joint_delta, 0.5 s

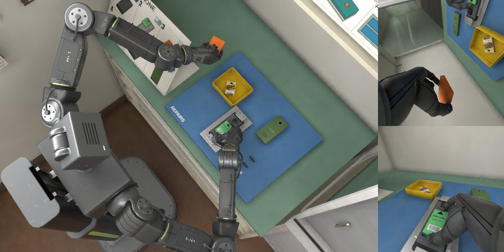R joints 37 53 -47 115 53 -48 66, 520 -121 47, 0 64 -77, 100 -1 -1, 39, tips 14 4 104, 13 72 106, 6 38 52, -9 36 47, -18 35 43. L joints 118 38 -116 110 -148 44 -164, 629 91 254, 85 31 -42, -34 94 0, 27, tips 12 -13 104, 13 -67 105, 6 -38 53, -9 -36 47, -18 -35 43. Torso joints 632. Base. Camera 157 -394 1448, 18 25 -95, 78 -62 -2

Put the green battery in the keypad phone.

R496504502506494503503503t500498500i500501500m500500500r500500500l500500500 L500500500500500500500485t501480496i502519497m500500500r500501500l500500500 B500500500
